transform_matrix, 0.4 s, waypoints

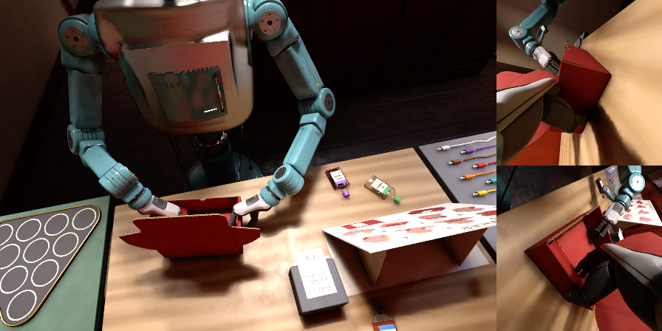R 472 -105 59, 37 -17 -91, 6 99 -16, 36, tips 14 22 124, 21 74 125, 4 71 124. L 481 112 20, 53 -24 -82, 4 97 -25, 5, tips 17 -39 122, 21 -58 123, 4 -60 126. Base. Camera 785 153 808, -57 0 -82, 8 100 -6
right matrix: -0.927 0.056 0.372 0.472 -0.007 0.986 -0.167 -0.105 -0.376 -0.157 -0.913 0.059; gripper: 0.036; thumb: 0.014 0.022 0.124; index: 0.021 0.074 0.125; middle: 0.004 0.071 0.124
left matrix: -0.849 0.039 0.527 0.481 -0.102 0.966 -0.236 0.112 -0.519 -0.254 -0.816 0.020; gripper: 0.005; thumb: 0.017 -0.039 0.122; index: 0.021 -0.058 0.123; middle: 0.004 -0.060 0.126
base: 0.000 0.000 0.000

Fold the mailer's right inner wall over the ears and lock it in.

right matrix: -0.921 0.051 0.386 0.471 -0.038 0.975 -0.219 -0.109 -0.387 -0.216 -0.896 0.039; gripper: 0.011; thumb: 0.016 0.038 0.121; index: 0.021 0.067 0.124; middle: 0.004 0.067 0.124
left matrix: -0.817 0.062 0.573 0.480 -0.092 0.968 -0.235 0.111 -0.569 -0.245 -0.785 0.012; gripper: 0.000; thumb: 0.018 -0.059 0.114; index: 0.020 -0.048 0.120; middle: 0.004 -0.051 0.121
